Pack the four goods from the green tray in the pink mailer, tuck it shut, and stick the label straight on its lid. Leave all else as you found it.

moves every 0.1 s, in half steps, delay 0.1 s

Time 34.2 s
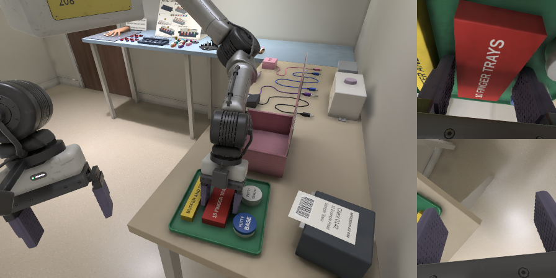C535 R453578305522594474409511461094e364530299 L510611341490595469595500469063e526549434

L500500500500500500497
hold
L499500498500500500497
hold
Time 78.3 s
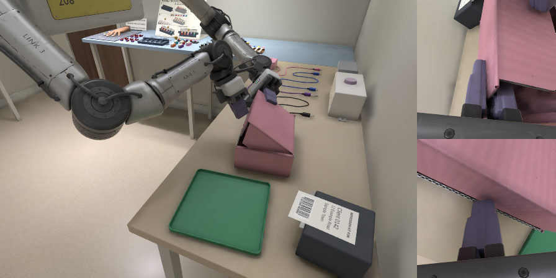C535 R529588404545588484534467412000e451555354 L551585415503526403448583520006e511547527

R503514498 L491506501494502492500
R498520501 L489512502493502486500
R494522502 L489516502493502483500
R494522502 L488516501492502481500
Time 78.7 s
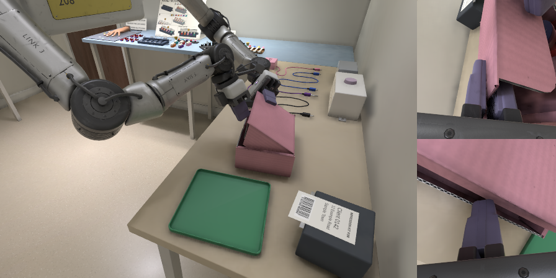C535 R530590404545588485536467413000e451556354 L550586415505523403454587518006e508550527

R494522502 L489516502493502483500
R496520501 L491516501494502484500
R496514501 L491514501496502486500
R492494503 L493510500497500492500
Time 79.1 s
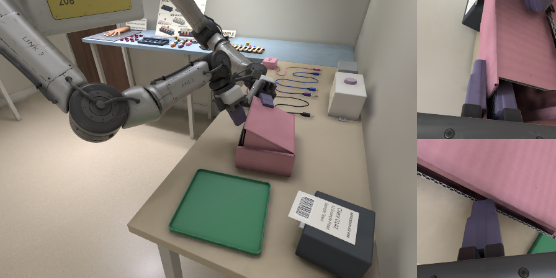C535 R528595405545588485536467413000e449557355 L549588415507518402465593514006e500557525

R489470505
R492452503
R497450499e514482488
R501448497
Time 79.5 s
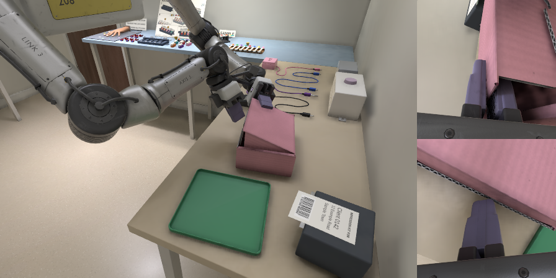C535 R526590405545588485537467413000e449557354 L548589415508516402468594513006e498558524

R504448499 L498504501
R520464494
R538482489
R549494484
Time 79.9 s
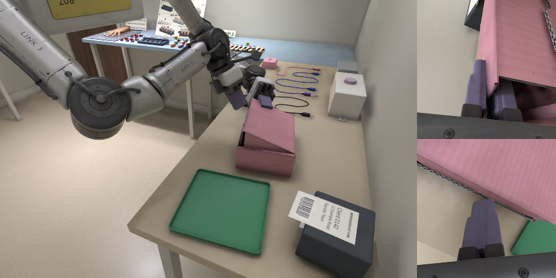C535 R528580405545588485537467413000e452553352 L548589415508516402469594513006e498558524

R549496484
R548498482
R543502486
R526512492
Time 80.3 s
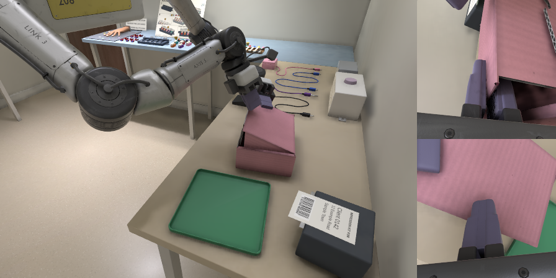C535 R538580401545588485537467413000e457549354 L548589415508516402469594513006e498559524

R504522499 L498504501500502500515
R494518502
R497508499
hold
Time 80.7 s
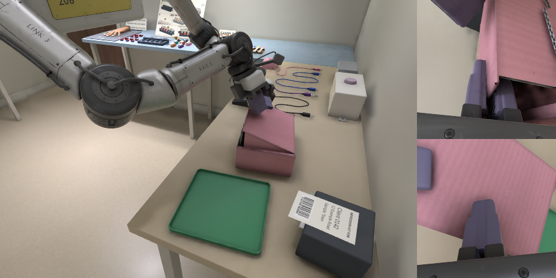C535 R541583400545588485537467413000e457549356 L548589415507516402469594513006e498559524

hold
hold
L501498502
L507494514
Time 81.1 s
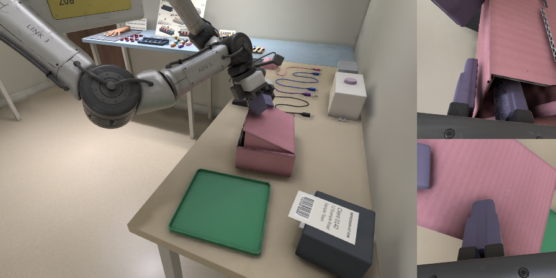C535 R541583400545588485537467413000e457549356 L548590415507516402469594513021e498559524

L514490529
L520492544
L522492555
L523480559498500501500
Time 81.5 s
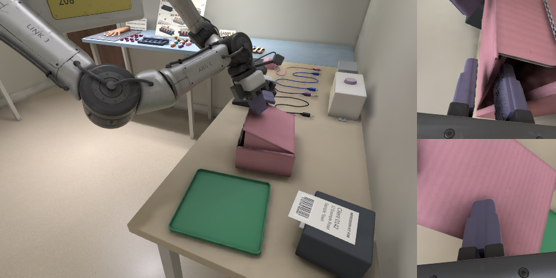C535 R541583400545588485537467413000e457549355 L550588421507516402469594513022e497557526

R498504501 L520468559e498468537
R494512502 L519464550498500501500e502466535
R491522504 L515468540
R488528503 L507480522
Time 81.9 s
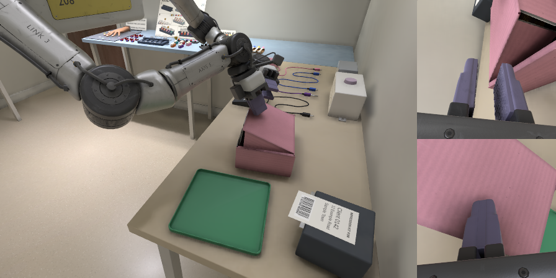C535 R541583400545588485537467413000e457550355 L555583432507516401468594513021e497551533

R488530503
R488532503
R489532502
R492528503
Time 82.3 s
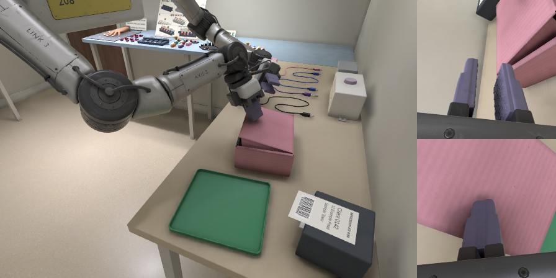C535 R539589401545588485537467413000e455552356 L556580435507515401468594512021e497549535

R494526502
R497522502
R498518501
hold
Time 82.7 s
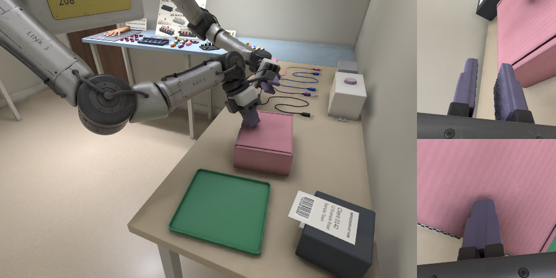C535 R538594402545588485537467413000e453554357 L556580435507515401468594512021e497549535

hold
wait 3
L499502503
hold
hold
